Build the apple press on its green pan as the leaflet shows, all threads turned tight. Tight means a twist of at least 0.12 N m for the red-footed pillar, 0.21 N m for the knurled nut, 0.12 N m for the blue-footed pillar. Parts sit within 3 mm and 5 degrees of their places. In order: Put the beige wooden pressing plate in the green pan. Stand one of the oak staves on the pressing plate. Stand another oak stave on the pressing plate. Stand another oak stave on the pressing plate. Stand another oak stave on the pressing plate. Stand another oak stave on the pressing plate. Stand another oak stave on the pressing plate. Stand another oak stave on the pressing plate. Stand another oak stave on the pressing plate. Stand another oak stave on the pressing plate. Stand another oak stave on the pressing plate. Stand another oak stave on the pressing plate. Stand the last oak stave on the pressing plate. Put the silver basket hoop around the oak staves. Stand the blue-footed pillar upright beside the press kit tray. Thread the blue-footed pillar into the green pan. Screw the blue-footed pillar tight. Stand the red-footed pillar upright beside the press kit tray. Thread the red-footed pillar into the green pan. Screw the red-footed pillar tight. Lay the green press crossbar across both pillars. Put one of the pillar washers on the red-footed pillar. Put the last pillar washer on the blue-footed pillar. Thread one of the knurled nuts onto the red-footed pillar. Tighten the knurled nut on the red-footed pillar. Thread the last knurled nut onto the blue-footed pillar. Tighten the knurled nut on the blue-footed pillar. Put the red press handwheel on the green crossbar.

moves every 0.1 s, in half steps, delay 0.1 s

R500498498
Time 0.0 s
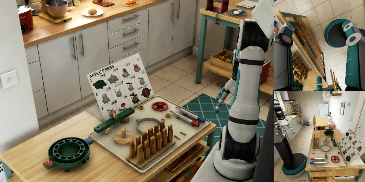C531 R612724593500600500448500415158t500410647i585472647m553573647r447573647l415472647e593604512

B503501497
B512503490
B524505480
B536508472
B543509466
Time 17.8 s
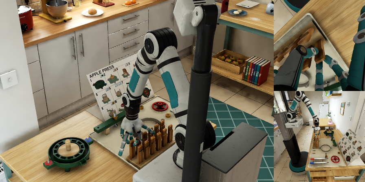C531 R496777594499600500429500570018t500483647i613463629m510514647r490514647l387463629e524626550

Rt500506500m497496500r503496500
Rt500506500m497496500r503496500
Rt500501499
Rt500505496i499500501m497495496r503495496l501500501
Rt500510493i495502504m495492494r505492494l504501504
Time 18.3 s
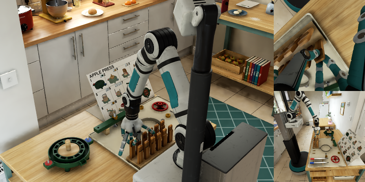C531 R496777594499600500429500570009t500488648i613463629m507510648r493510648l387463629e524626550

Rt500515491i494502505m493491492r507491492l506502505
Rt500514492i494502505m494491494r506491494l506502505
R502492500i494502505l506502505
R502478500i494502505m494491494r506491494l506502505
R500454500i494502504l506502504
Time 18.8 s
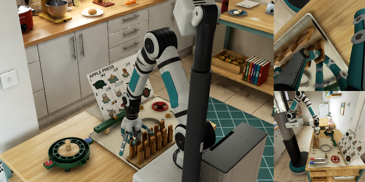C531 R496776594500600500429500570007t500490646i605466636m507510646r493510646l395466635e524626549

R500430500i494502504l506502504
R488408499500508500500i493502504l506502504
R466392499498520500500i493502504l507502504
R436396498498536500500i494502504l507502504
R408412500500552500500i495502503l506502503
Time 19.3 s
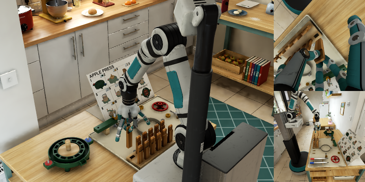C531 R490753594499600500436500577007t500490646i595469642m506510646r493510646l405469642e530617538

R388432500500566498500l505502503
R378448499498574500500
R374464498498578500500
R372476498500580502500
R372486498502584502500
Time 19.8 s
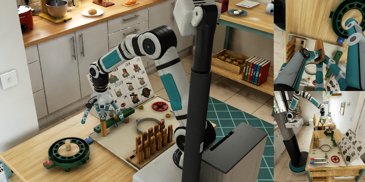C531 R458739594501600500496500600007t500490646i591471645m506510646r493510646l410471645e521619535

R372494498500586502500
R371506500500588502500t500512493i499500500m495490494r505490494
R371518500502588502500
R375530501502586502500
R382544499502584502500
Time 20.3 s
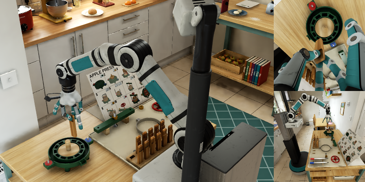C531 R422740594501600500569499572007t500489646i590471645m507509646r493509646l411471645e501634540

R398562501500574502500
R422580501500556502500
R452578502502536502500
R482558500502516502500
R500532502502504504500
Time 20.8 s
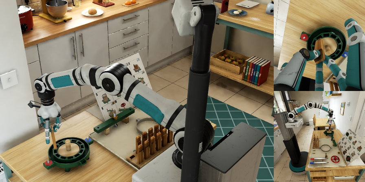C531 R400758593502600500596498528007t500489646i590471645m507509646r493509646l411471645e483661544

hold
hold
R504498500
hold
R504502500
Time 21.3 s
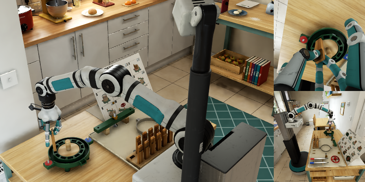C531 R400761594500600501596500527007t500489646i590471645m507509646r493509646l411471645e483662544

R504506498
R504510498
R504510498
R504516500
R504524500
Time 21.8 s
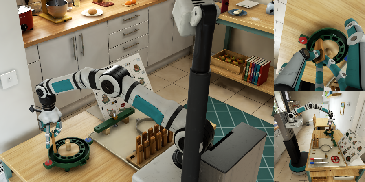C531 R400764593500600501596500527007t500489646i590471645m507509646r493509646l411471645e483663544

R502526500
R502520500
R504510500
R504500500
hold
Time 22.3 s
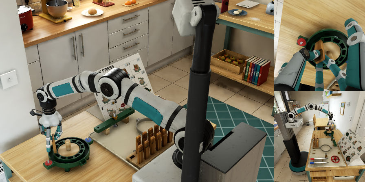C531 R400769594500600501596500527007t500490646i590471645m507509646r493509646l411471645e482666545

hold
Rt500506497m498495497r502495497
Rt500499500m500499500r500499500
Rm500501500r500501500
Rm501501500r500501500
Rt500500499r499501499
Rm501501500
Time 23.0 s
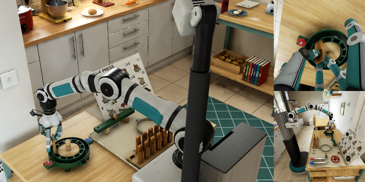C531 R400769594500600501596500527010t500488647i590471645m508511647r493511647l411471645e482667545

Rt500495500i501500499m503504500r497504500l498500499
Rt500493500i512496493m504505500r496505500l488496493
Rt500495500i513496492m503503500r497504501l487496492
Ri513496492l487496492
R504488500i511496492l488496491
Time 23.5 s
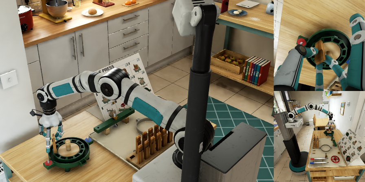C531 R400769594500600501596500527022t500481646i600467639m511515647r489515646l400468639e482666545

R504472500i509497493l490497492
R518448500500504500500i507498494l493498494
R542424502500510500500
R574414507500516500500l498499498
R604424508500524500500
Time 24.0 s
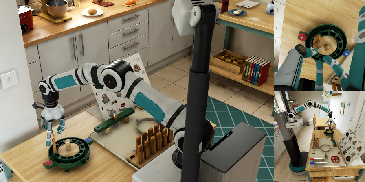C531 R406757594500600501597500522022t500481646i612464630m511515647r489516647l388464630e485657544

R624442509498530500500
R632458510498532500500
R636474511498534498500
R638484511498536498500
R638492511500538498500
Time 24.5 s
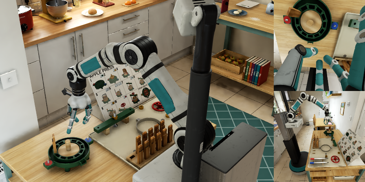C531 R439745597499600500600501494022t500481646i612464630m511515647r489516647l387463629e505632541

R640500511500538498500
R640510511498540498500
R638520511498542500500
R634530510500542500500
R630540510500542498500
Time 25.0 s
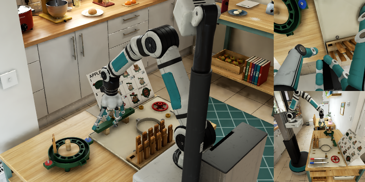C531 R476748599499600500590501457022t500481646i612464630m511515647r489516647l387463629e524620538

R620558509500540498500
R606578508500536498500
R580590505500528498500
R544588502500516498500
R516574499
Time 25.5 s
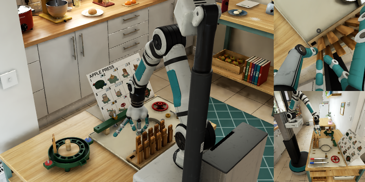C531 R503767601500600499572500431022t500481646i612464630m511515647r489516647l387463629e531622546

R504552498
R502528498502500500500
hold
R502500498
hold
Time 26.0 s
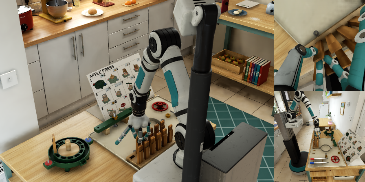C531 R504777601500600500571500430022t500481646i612464630m511515647r489516647l387463629e528628554

hold
Rt500503500m498497500r502497500
Rt500504500m497496500r503495500
Rt500504500m497496500r503495500
Rt500505500m496496499r504495499
Rt500504500m496496499r504495499
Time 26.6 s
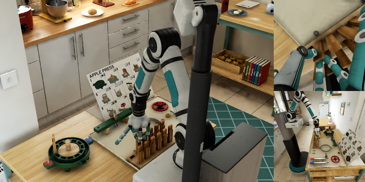C531 R504777601500600500571500430013t500485646i612464630m509511647r491511647l387463629e528628554

Rt500505500m497496500r504495500
Rt500501499m500500499r501499499
Rt500505496i499500501m497496497r503496496l501500501
Rt500510493i495501504m494493494r506492493l504501504
Rt500513493i494502505m493491494r507490493l507502506
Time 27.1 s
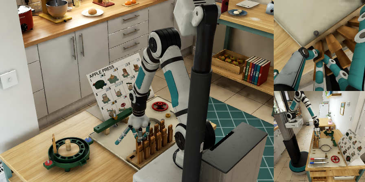C531 R504777601500600500571500430008t500488646i612464630m507509646r493509647l388463630e528628554

R502490500i494502505l507502506
R502476500i494502505l506502505
R502454498i494502505m494491494l506502505
R502432498t500511493i494502504l506502504
R486410499500484500500i494502504l504501503
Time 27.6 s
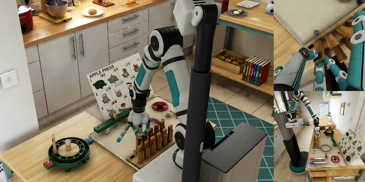C531 R504770602500600500571500430006t500489646i602467638m506509646r494509646l397466638e529625551

R464396499500458500500i493502504l502501502
R448406499500442500500i493502504l503501502
R442434499498438500500i493502504l501501501
R444458499498438500500i494502503l501500500
R446466501500440500500
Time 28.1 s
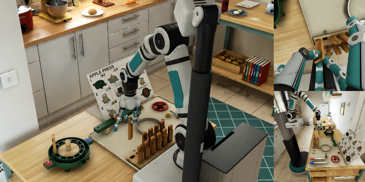C531 R492748601500600500594500467006t500489646i593470644m506509646r494509646l401468641e532617538

R446468501500438500500
R442474499500436500500r507490493l504501502
R440478498500436502500l505502503
R440480500498436502500
R442482501500436500500l504502502
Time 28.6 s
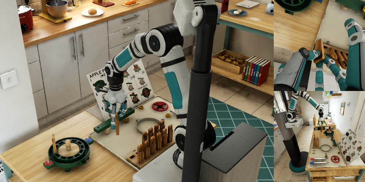C531 R476741601500600500597500525006t500489646i590471645m506509646r494509646l406469643e527618537

R442486499500436500500
R440488498500436502500
R440490500500434502500l502501501
R440492500500436500500
R440494500500436500500
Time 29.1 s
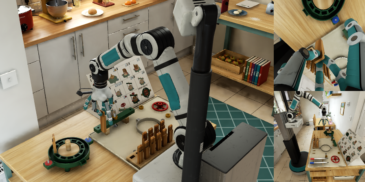C531 R459738602500600500564500576006t500489646i590471645m506509646r494509646l410471645e520622539

R440496500500436502500
R442496501500438502500
R442498499500438502500
R442500499500438500500
R440504500500438500500
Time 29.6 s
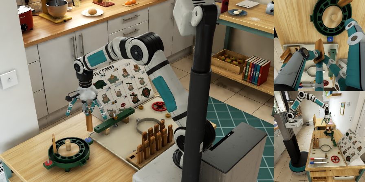C531 R442738602500600500511500599006t500489646i590471645m506509646r494509646l410471645e511628541

R440504500500438502500
R442506501500438502500
R442510501500440502500
R442512501500440500500
R442512501500440500500
